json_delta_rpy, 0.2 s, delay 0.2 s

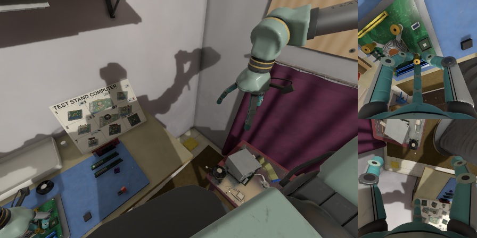R 340 -395 1145, 0 0 -100, 0 100 0, 142, tips 0 -82 147, 71 41 147, -71 41 147. L 367 369 865, 0 0 -100, 29 -96 0, 22, tips 0 19 147, 16 -9 147, -17 -9 147. Base. Camera 98 -35 1475, 63 -30 -71, -43 -90 0

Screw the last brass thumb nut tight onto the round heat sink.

{"left": {"position": {"x": 0.5, "y": 0.4, "z": -1.7}, "rotation": {"roll": 0.0, "pitch": 0.0, "yaw": 21.3}, "grip": 0.15}}
